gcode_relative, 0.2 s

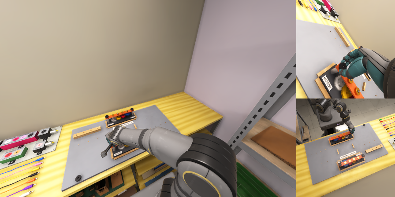R 405 169 94, 5 2 -100, 95 31 5, 15, tips 11 25 103, 21 53 105, 5 54 105. Base. Camera 20 122 624, 76 -35 -55, -42 -91 0

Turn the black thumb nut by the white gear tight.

G91 G1 X-0.8 Y0.4 Z0.5 A0.0 B0.1 C-10.2 S0.3
M100 (thumb) -0.1 -1.2 0.5
